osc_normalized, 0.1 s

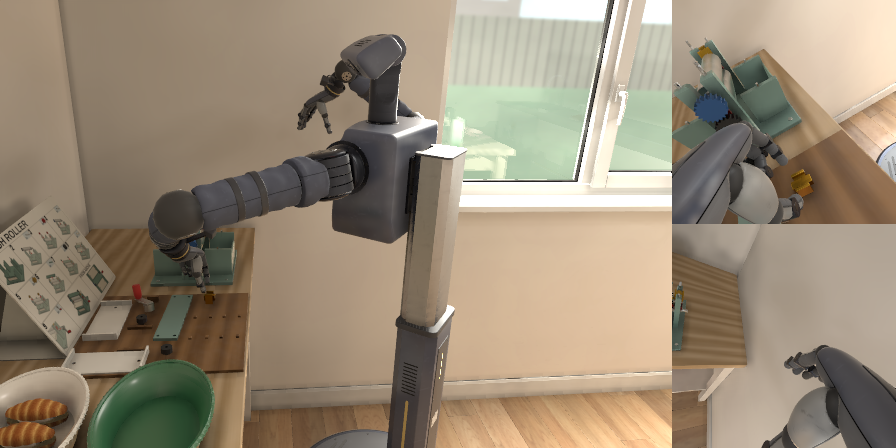R 456 -336 418, 0 0 -100, 100 0 0, 96, tips 15 -12 123, 21 106 124, 4 106 125, -13 107 122, -28 104 102. L 445 232 67, -22 -14 -96, -54 84 0, 23, tips 15 -21 124, 15 -74 125, 6 -43 74, -10 -40 66, -21 -39 59. Base. Camera -498 1188 731, 46 -82 -34, -86 -50 4

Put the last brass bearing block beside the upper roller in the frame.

[0.000, 0.000, 0.000, 0.000, 0.000, 0.000, -1.00, 0.000, 0.000, 0.000, 0.000, 0.000, 0.000, 0.000, 0.000, 0.000, 0.000, 0.000, 0.000, 0.000, 0.000, 0.000, 0.013, 0.007, -0.012, -0.066, 0.096, -0.002, 0.52, 0.000, 0.000, 0.000, 0.000, 0.000, 0.000, 0.000, 0.000, 0.000, 0.000, 0.000, 0.000, 0.000, 0.000, 0.000, 0.000, 0.000, 0.000]
